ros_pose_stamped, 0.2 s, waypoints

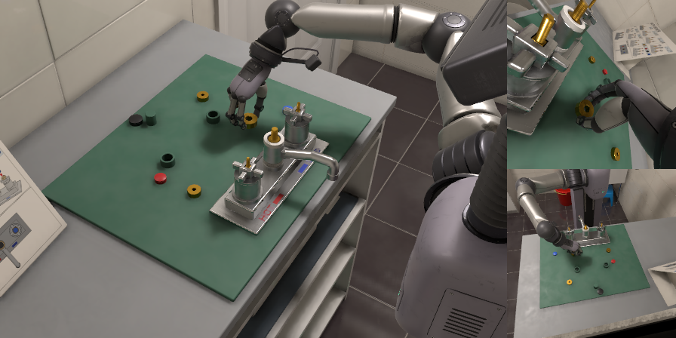R 485 -291 49, 0 0 -100, 43 90 0, 27, tips 12 19 104, 20 59 105, 5 58 105, -9 36 47. Camera 148 544 815, 26 -66 -71, -93 -37 1
pose: {position: {x: 0.4848, y: -0.2912, z: 0.0486}, orientation: {x: 0.220, y: 0.975, z: 0.000, w: 0.001}}
gripper: {position: 0.0268}
thumb: {thumb_x: 0.0124, thumb_y: 0.0193, thumb_z: 0.1044}
index: {index_x: 0.0198, index_y: 0.0589, index_z: 0.1055}
middle: {middle_x: 0.0052, middle_y: 0.0584, middle_z: 0.1048}
ring: {ring_x: -0.0085, ring_y: 0.0359, ring_z: 0.0468}

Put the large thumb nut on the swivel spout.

pose: {position: {x: 0.4683, y: -0.2764, z: 0.0785}, orientation: {x: 0.156, y: 0.988, z: -0.002, w: -0.001}}
gripper: {position: 0.0124}
thumb: {thumb_x: 0.0138, thumb_y: 0.0348, thumb_z: 0.1000}
index: {index_x: 0.0187, index_y: 0.0493, index_z: 0.1033}
middle: {middle_x: 0.0050, middle_y: 0.0520, middle_z: 0.1028}
ring: {ring_x: -0.0085, ring_y: 0.0359, ring_z: 0.0467}
